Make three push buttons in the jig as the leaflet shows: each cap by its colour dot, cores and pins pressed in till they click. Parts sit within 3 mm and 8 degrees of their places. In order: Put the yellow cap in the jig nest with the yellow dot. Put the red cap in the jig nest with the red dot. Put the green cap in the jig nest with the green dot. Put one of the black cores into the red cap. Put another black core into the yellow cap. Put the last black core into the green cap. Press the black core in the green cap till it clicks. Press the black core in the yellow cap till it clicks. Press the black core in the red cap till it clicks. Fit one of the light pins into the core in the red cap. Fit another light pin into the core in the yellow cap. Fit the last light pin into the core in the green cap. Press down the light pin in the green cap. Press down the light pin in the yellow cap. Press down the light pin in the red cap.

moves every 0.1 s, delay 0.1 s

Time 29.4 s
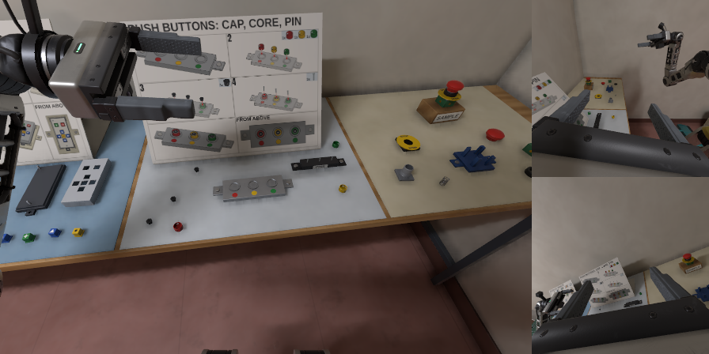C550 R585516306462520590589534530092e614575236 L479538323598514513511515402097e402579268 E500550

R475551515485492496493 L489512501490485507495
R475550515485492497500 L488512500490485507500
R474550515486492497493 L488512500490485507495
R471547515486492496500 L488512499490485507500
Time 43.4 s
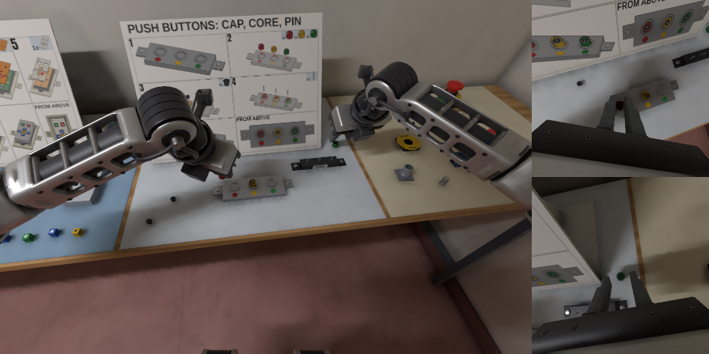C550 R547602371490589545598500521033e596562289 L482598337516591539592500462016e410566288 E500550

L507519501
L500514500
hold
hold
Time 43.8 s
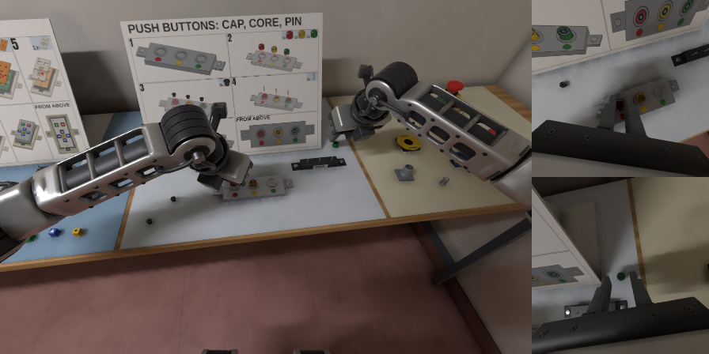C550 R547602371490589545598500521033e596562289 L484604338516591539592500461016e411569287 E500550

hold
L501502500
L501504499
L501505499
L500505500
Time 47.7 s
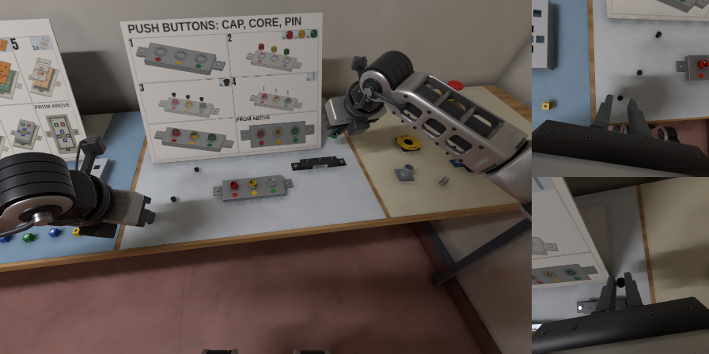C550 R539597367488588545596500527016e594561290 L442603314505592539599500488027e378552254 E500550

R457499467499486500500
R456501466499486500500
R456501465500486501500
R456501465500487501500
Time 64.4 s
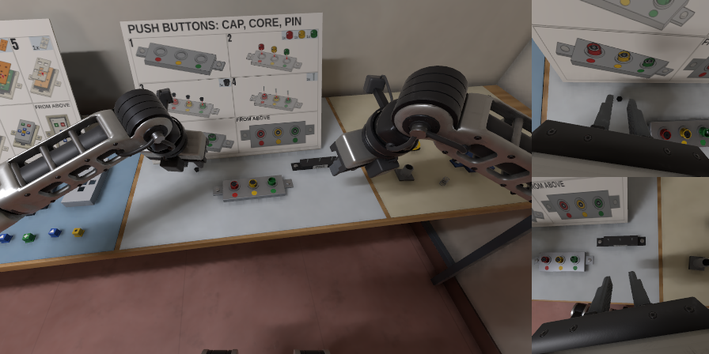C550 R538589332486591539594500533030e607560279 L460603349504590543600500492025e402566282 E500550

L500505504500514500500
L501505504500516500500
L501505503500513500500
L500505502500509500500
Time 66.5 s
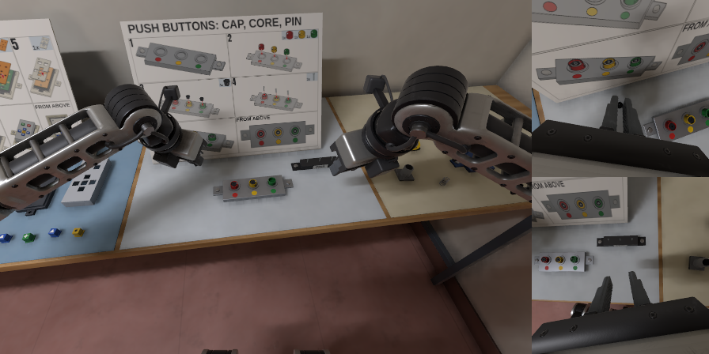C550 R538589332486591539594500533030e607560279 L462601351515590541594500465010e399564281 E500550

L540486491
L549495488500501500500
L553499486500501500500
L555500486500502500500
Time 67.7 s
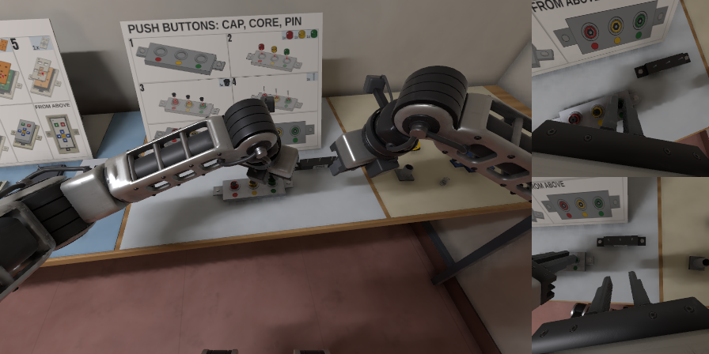C550 R538589332486591539594500533030e607560279 L505602340516590540592500462010e430570295 E500550

L500500500
hold
hold
L499500500
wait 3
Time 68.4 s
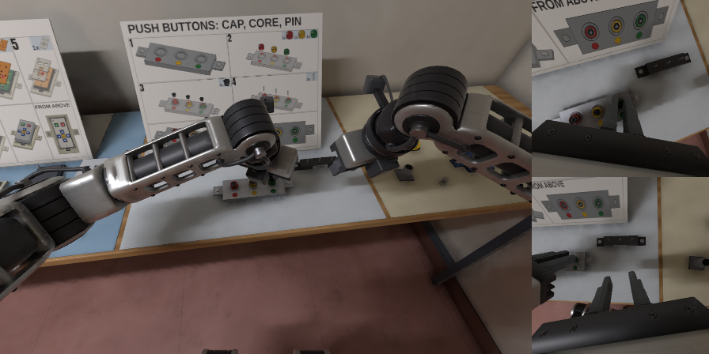C550 R538589332486591539594500533030e607560279 L505602340517590540592500462010e429570295 E500550

L500502501
L500504501
L500505500
L500505499
hold
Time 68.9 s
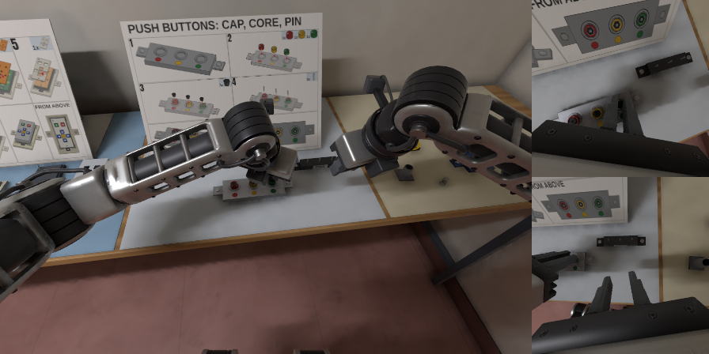C550 R538589332486591539594500533030e607560279 L505604340517590540592500462010e429570294 E500550

L500501500
hold
hold
L501500500500500500507
hold
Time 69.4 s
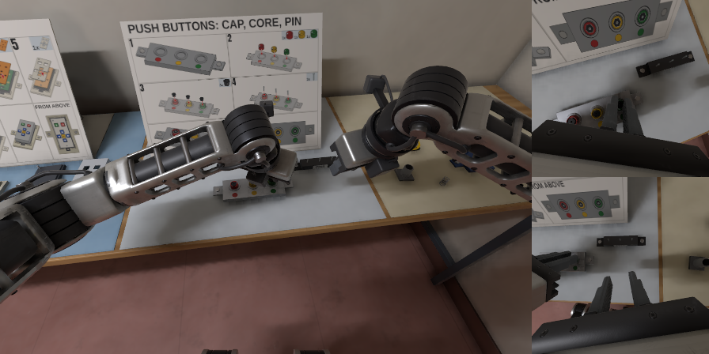C550 R538589332486591539594500533030e607560279 L505604340516590540592500462010e429570294 E500550

hold
hold
L499499500
L499495500500500499500
L499491500500499498500
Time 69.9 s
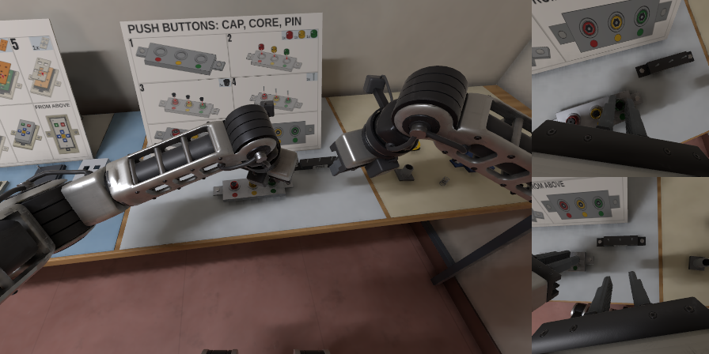C550 R538589332486591539594500533030e607560279 L505604340517590540592500462017e429570294 E500550

L498491501499496495500
L496495503499492491500
L495498503499490488500
L495499503499490489500
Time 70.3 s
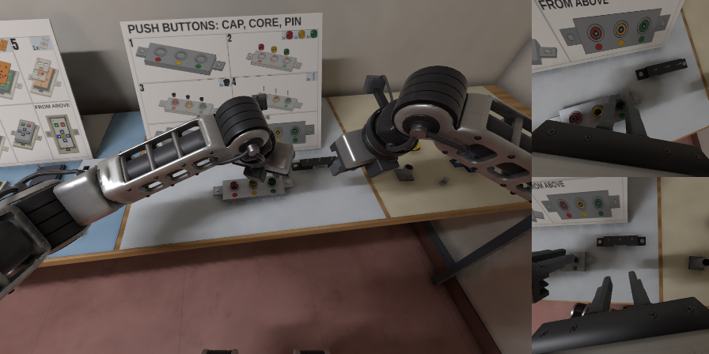C550 R538589332486591539594500533030e607560279 L504601341521589541594493468017e427571293 E500550

L496504502499493493500
L498509501500497496500
L499507500
hold
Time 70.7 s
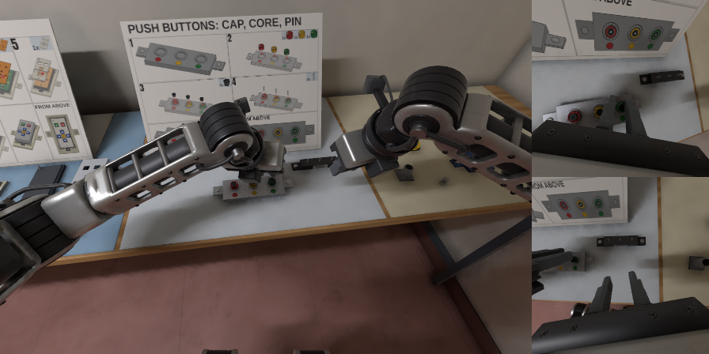C550 R538589332486591539594500533030e607560279 L502603342527587542596481477017e424574290 E500550

hold
L500505500
L500509500
L499511499
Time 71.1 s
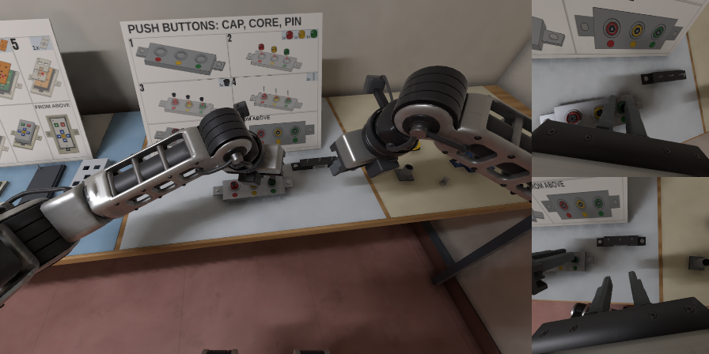C550 R538589332486591539594500533030e607560279 L502605342527586542595481477017e424575289 E500550

L498512498
L497516497499500501500
L497519496
L496520497
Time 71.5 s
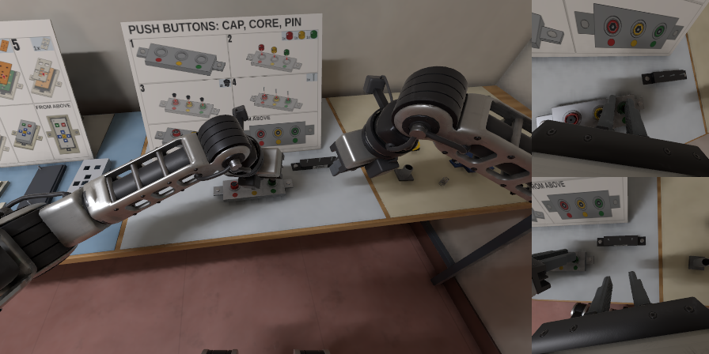C550 R538589332486591539594500533030e607560280 L502605342529585545595479477018e423576288 E500550

L497517497
L498502498
L498488499
L489484499
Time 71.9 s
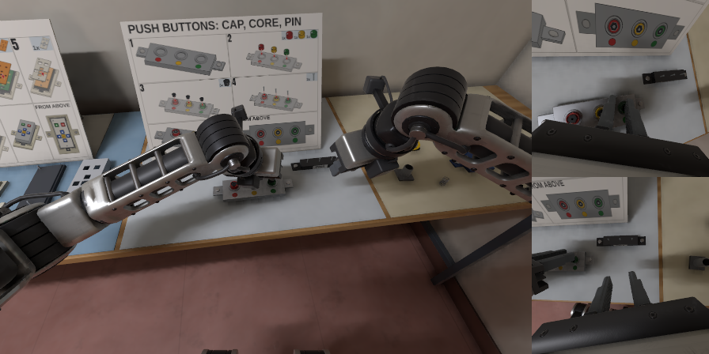C550 R538589332486591539594500533030e607560279 L502605341528586543595480477017e422575288 E500550

L479488498
L475499497
L480505497
L489511498
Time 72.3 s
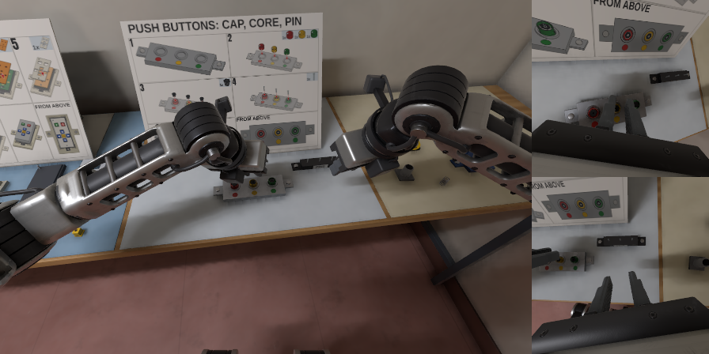C550 R538589332486591539594500533030e607560279 L493602340527586542596481477017e415573286 E500550

L496514499
L499514499
L498513499
L497516498
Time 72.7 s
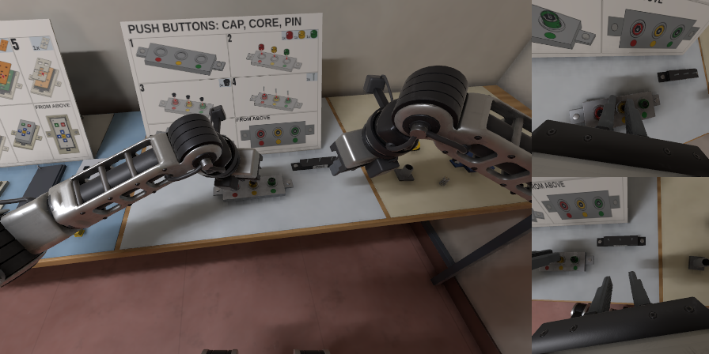C550 R538589332486591539594500533030e607560280 L492605340528586543595480477017e414574285 E500550

L496520498
L496520498
L497517498
L498502499
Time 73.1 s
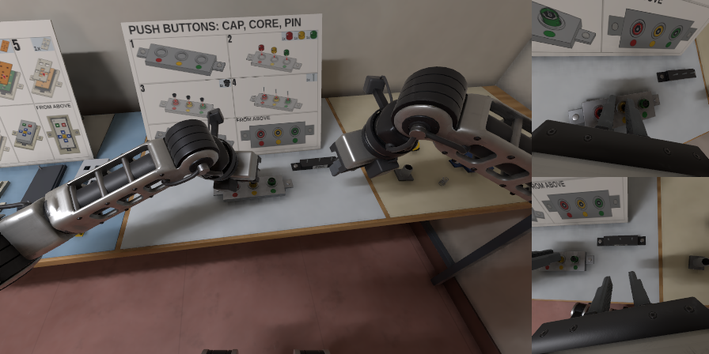C550 R538589332486591539594500534030e607560280 L492606341530584545595479476018e413575284 E500550

L498487500
L489483500
L479488498
L475499497
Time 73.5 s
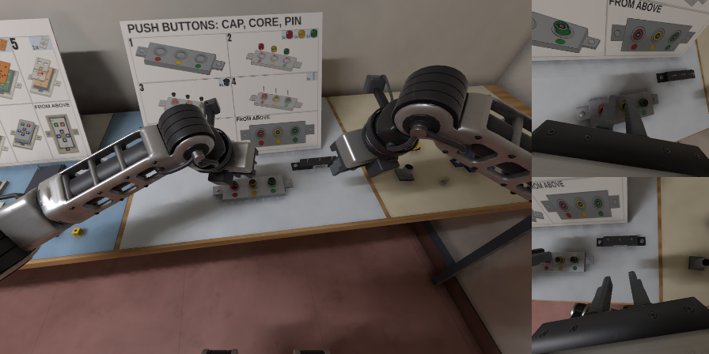C550 R538589332486591539594500533030e607560280 L488601340527586542596481477017e413573285 E500550

L480505497
L489511498
L496514499
L498515499
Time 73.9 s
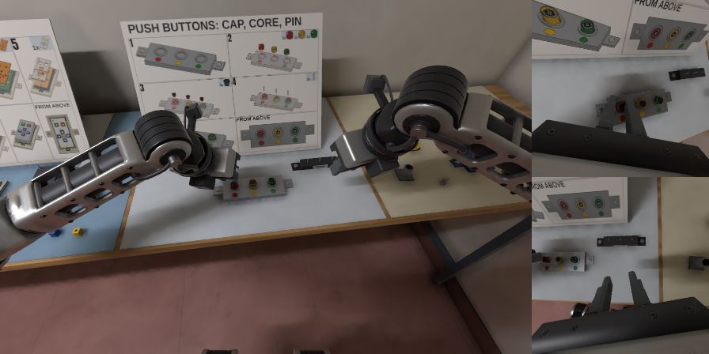C550 R538589332486591539594500533030e607560280 L481605339527587542596481477017e406573280 E500550

L498512499
L497516498
L497519498
L497520498
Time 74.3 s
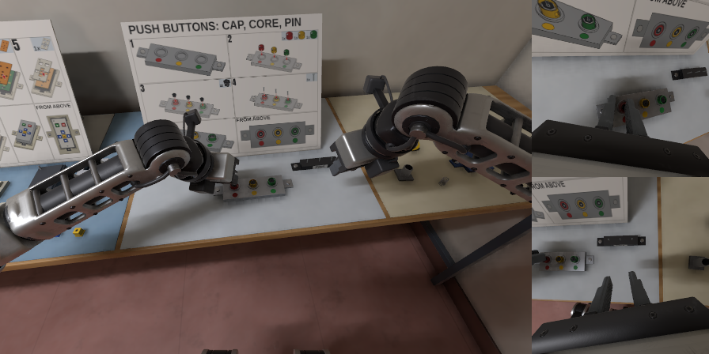C550 R538589332486591539594500533030e607560280 L481605339529585544595480477018e405573279 E500550

L497517498
L499502499
L500488501
L501485502
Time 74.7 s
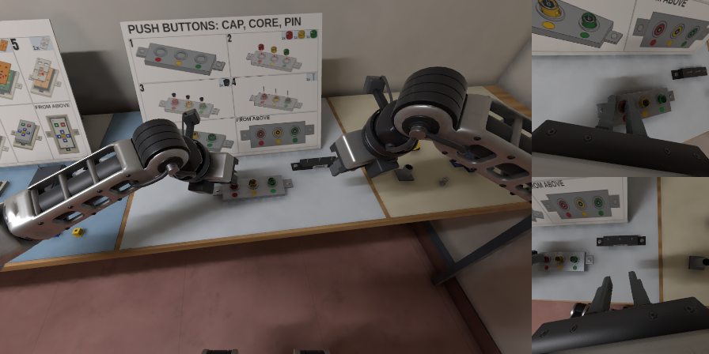C550 R538589332486591539594500533030e607560279 L481605338528586542595480477017e404573278 E500550

L502490500
hold
hold
L494490498
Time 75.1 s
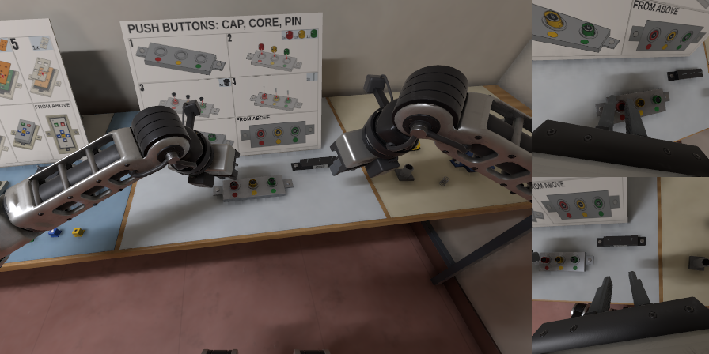C550 R538589332486591539594500533030e607560279 L481601339527586542596481477017e406572281 E500550

R499501502500500500496 L487481494500499501504
R495505509500498500500 L474482487499497504500e480485495
R490509518501496501492 L463488481498496506506
R484513527502494501500 L456491477498495507500
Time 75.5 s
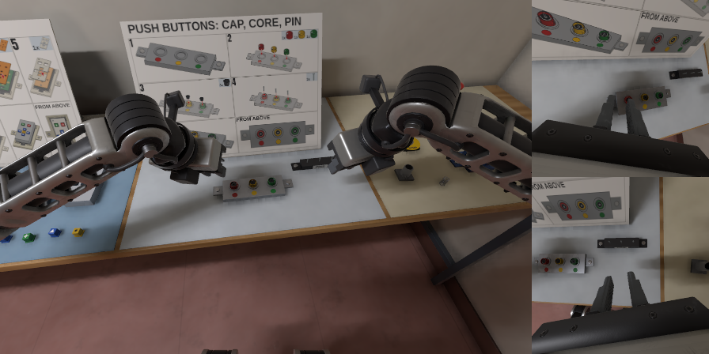C550 R537590335485591538594500535019e606560280 L473595335523588542597485480025e401568280 E500550

R482516532502493501496 L454490475498495508503
R482519532502493501500 L453490476498494508500
R483520529502493501500 L456491477498495507500
R487517522502495500500 L464493481498496506500
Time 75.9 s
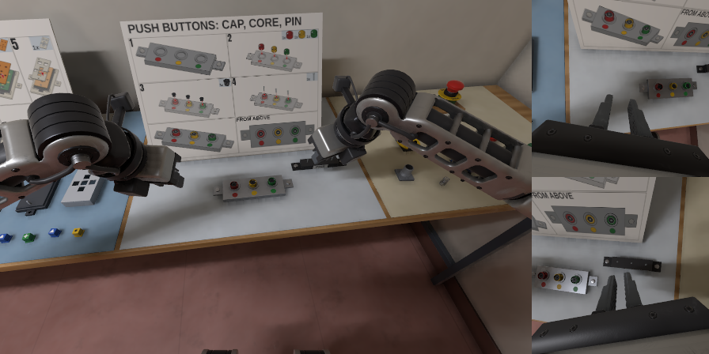C550 R528598349480590539589500546015e597564286 L452590323508591541599496489028e385558267 E500550

R492512515501497500500 L475495487499497504500
R496507508 L487497493499498502500
L496499498500499501503
hold
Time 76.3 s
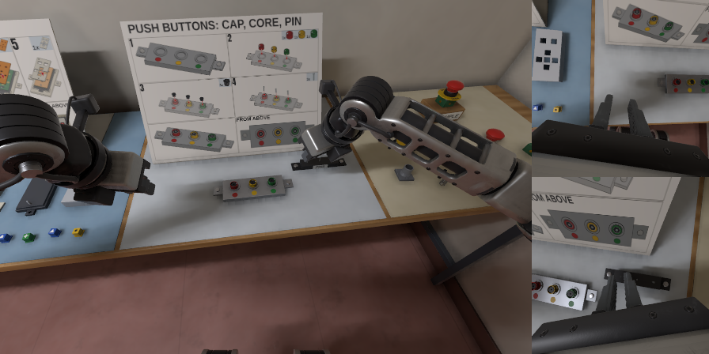C550 R526602353479590539588500548015e594565288 L445588319503591541600500492030e381554263 E500550

hold
hold
R500500500500499500500
hold
hold
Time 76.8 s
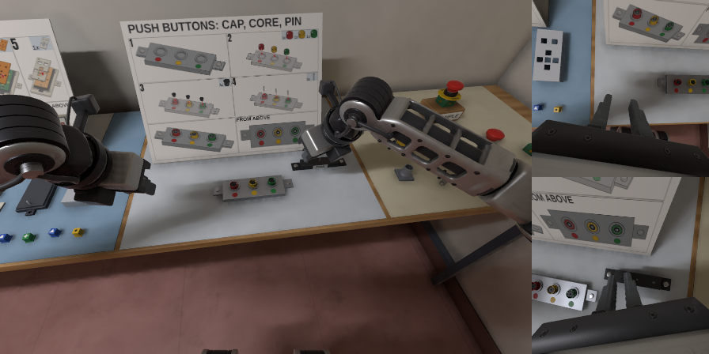C550 R526602353478589539587500548015e594565288 L445589320503591541600500492031e381554263 E500550

R499503503
R498506506
R497508505
R498508503
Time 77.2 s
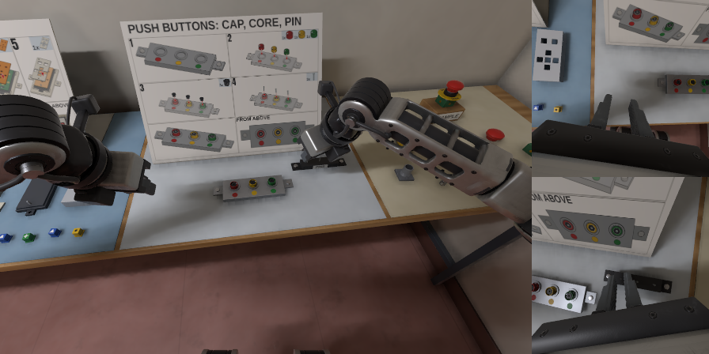C550 R526603354478589539587500549015e593565288 L445589320503591541600500492031e381554263 E500550

R499506501
hold
hold
R500500500500500500486
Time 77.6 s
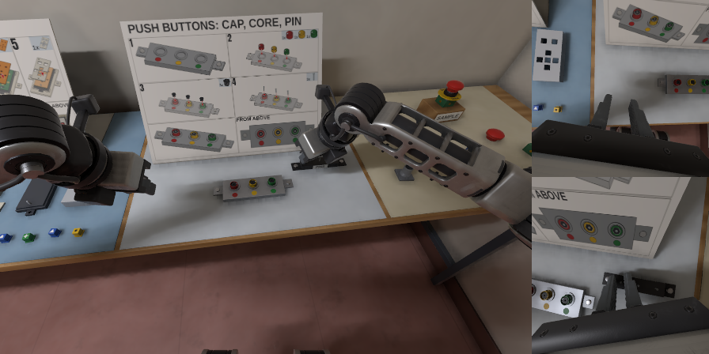C550 R525605355478589539587500549015e592566288 L445589320503591541600500492031e381554263 E500550

hold
hold
hold
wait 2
R500496500
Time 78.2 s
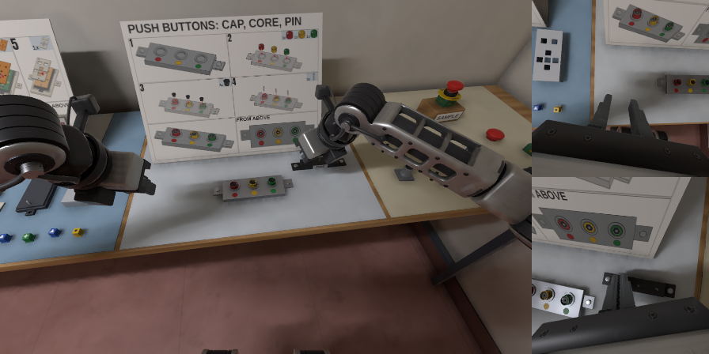C550 R525605355478589539587500549002e592566288 L445589320503591541600500492031e381554263 E500550

R500492500
R500490500
R499489499
R493485497
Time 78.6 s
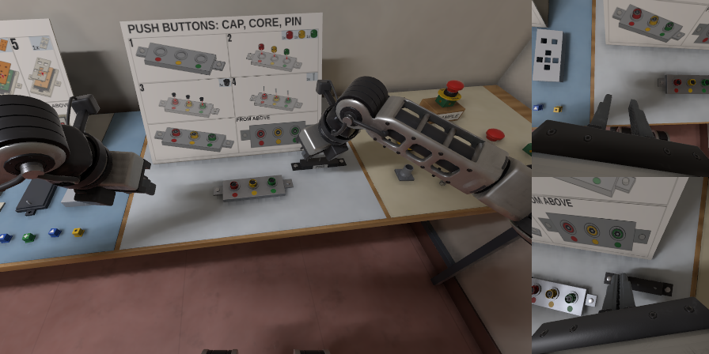C550 R525602355478589539587500549002e592565289 L445589320503591541600500492031e381554263 E500550

R485482494
R472487488500498500500
R461495483500496500500
R454500480500495500500
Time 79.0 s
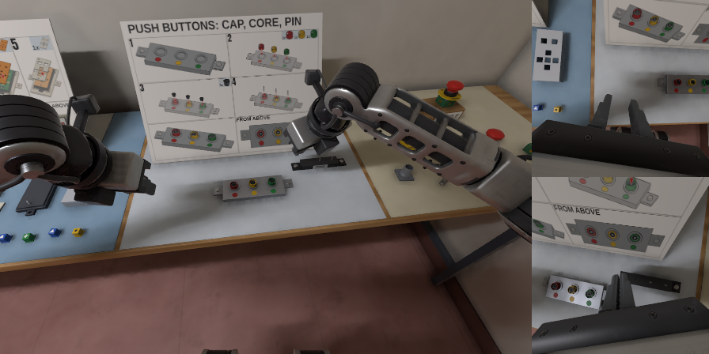C550 R516596351477589539586500550002e589564292 L445589320503591541600500492031e381554263 E500550

R451500479500495500500
R450500479500495500500
R451500479500495500500
R456501482500495501500
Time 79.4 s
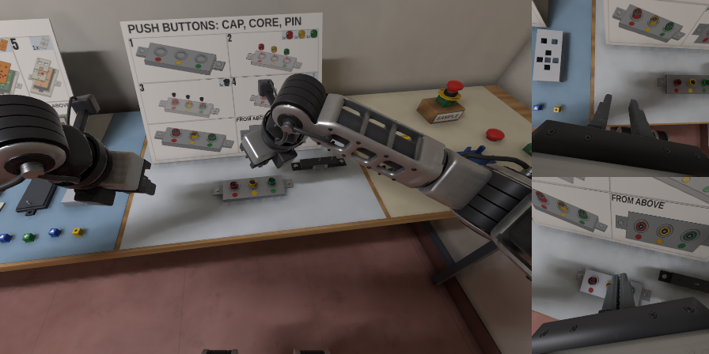C550 R496596343475590537582500557002e576566296 L445589320503591541600500492031e381554263 E500550

R465504485500496500500
R479511491
R491515496
R498512499
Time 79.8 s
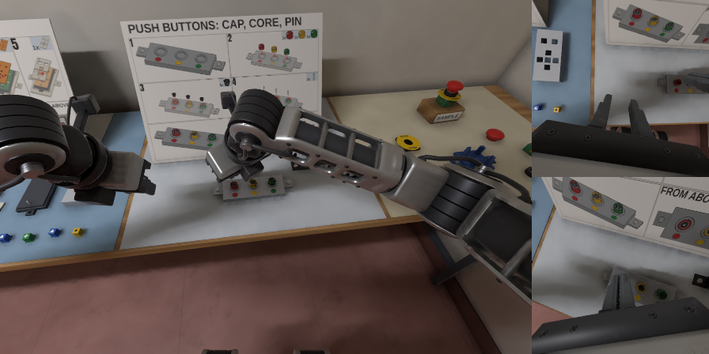C550 R483599337474590536580500560002e565567298 L445589320503591541600500492031e381554263 E500550

R500504500
hold
hold
R501501500
R501503500
